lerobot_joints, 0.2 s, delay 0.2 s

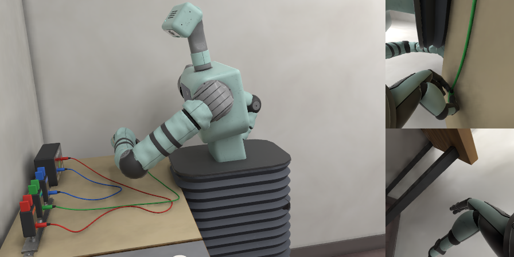R joints -56 19 -23 106 -85 -57 150, 63 -337 622, 32 -27 -91, 70 -58 42, 81, tips 13 -10 103, 18 89 104, 3 90 105. L joints 65 11 -71 92 109 -64 -87, 278 -193 802, 12 -63 -77, 98 20 -1, 2, tips 14 -28 91, 15 -50 92, 5 -36 62. Torso joints 204. Base. Camera 345 1391 1358, -17 -95 -26, -98 19 -5
{"right_j1.pos": -55.5, "right_j2.pos": 19.1, "right_j3.pos": -23.0, "right_j4.pos": 106.1, "right_j5.pos": -85.2, "right_j6.pos": -56.9, "right_j7.pos": 149.9, "right_grip.pos": 100, "right_thumb_x.pos": 12.6, "right_thumb_y.pos": -10.4, "right_thumb_z.pos": 103.3, "right_index_x.pos": 17.8, "right_index_y.pos": 89.0, "right_index_z.pos": 104.3, "right_middle_x.pos": 3.4, "right_middle_y.pos": 89.7, "right_middle_z.pos": 105.3, "left_j1.pos": 64.7, "left_j2.pos": 10.9, "left_j3.pos": -71.5, "left_j4.pos": 92.4, "left_j5.pos": 109.3, "left_j6.pos": -63.6, "left_j7.pos": -87.2, "left_grip.pos": 3, "left_thumb_x.pos": 14.5, "left_thumb_y.pos": -28.2, "left_thumb_z.pos": 90.9, "left_index_x.pos": 15.2, "left_index_y.pos": -50.2, "left_index_z.pos": 92.3, "left_middle_x.pos": 4.8, "left_middle_y.pos": -36.1, "left_middle_z.pos": 62.4, "t1.pos": 203.7, "forward.pos": 0.0, "left.pos": 0.0, "turn_left.pos": 0.0}

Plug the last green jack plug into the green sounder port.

{"right_j1.pos": -55.6, "right_j2.pos": 19.1, "right_j3.pos": -23.0, "right_j4.pos": 106.1, "right_j5.pos": -85.2, "right_j6.pos": -57.0, "right_j7.pos": 149.8, "right_grip.pos": 100, "right_thumb_x.pos": 12.6, "right_thumb_y.pos": -10.3, "right_thumb_z.pos": 103.3, "right_index_x.pos": 17.8, "right_index_y.pos": 89.0, "right_index_z.pos": 104.3, "right_middle_x.pos": 3.4, "right_middle_y.pos": 89.6, "right_middle_z.pos": 105.3, "left_j1.pos": 65.2, "left_j2.pos": 11.0, "left_j3.pos": -71.3, "left_j4.pos": 92.7, "left_j5.pos": 109.4, "left_j6.pos": -63.8, "left_j7.pos": -86.8, "left_grip.pos": 0, "left_thumb_x.pos": 15.4, "left_thumb_y.pos": -38.1, "left_thumb_z.pos": 85.7, "left_index_x.pos": 17.0, "left_index_y.pos": -39.5, "left_index_z.pos": 86.6, "left_middle_x.pos": 5.8, "left_middle_y.pos": -36.1, "left_middle_z.pos": 59.3, "t1.pos": 203.5, "forward.pos": 0.1, "left.pos": 0.0, "turn_left.pos": 0.0}
